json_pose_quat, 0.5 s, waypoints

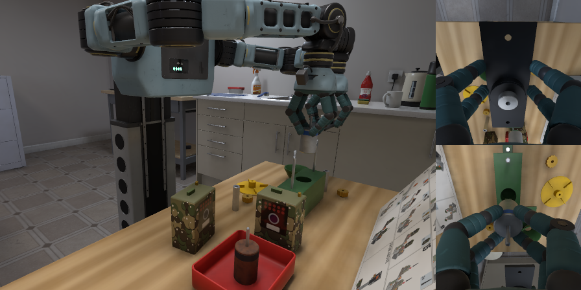R 503 5 192, -1 0 -100, -100 1 1, 11, tips 19 -13 129, 19 14 130, -19 13 129, -19 -13 130. L 483 207 185, 0 0 -100, 100 0 0, 49, tips 18 32 131, 19 -33 131, -19 -33 131, -19 32 131. Base. Camera 693 -576 298, -60 76 -25, 78 62 2
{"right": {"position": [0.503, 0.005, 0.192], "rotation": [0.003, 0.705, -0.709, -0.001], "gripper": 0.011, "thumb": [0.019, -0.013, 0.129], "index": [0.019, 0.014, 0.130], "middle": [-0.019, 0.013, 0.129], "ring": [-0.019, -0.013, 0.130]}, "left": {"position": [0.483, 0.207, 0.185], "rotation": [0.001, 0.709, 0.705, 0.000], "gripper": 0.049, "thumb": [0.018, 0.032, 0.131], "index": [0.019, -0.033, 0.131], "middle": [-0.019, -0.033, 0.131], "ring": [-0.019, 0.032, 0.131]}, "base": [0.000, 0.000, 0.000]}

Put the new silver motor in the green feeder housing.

{"right": {"position": [0.504, 0.004, 0.132], "rotation": [0.000, 0.705, -0.709, -0.001], "gripper": 0.000, "thumb": [0.018, -0.005, 0.125], "index": [0.019, -0.003, 0.122], "middle": [-0.019, -0.002, 0.123], "ring": [-0.019, 0.003, 0.122]}, "left": {"position": [0.483, 0.207, 0.186], "gripper": 0.034, "thumb": [0.018, 0.009, 0.125], "index": [0.019, 0.004, 0.118], "middle": [-0.019, 0.004, 0.117], "ring": [-0.019, -0.003, 0.118]}}
